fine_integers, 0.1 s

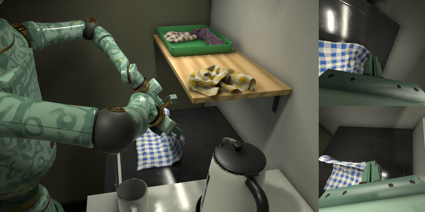R 574 -6 134, 66 25 -71, 36 -93 0, 2. L 566 220 119, 63 3 -78, 78 -2 62, 2. Base. Camera 348 -768 679, 18 86 -48, 98 -21 -1
57350,-571,13377,-27318,-5128,-11358,173,56593,21976,11862,18555,18301,6803,189,0,0,0

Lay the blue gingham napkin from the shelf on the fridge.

57163,-591,13110,-27323,-5133,-11358,253,56571,22041,11602,18557,18298,6817,494,17,0,-1
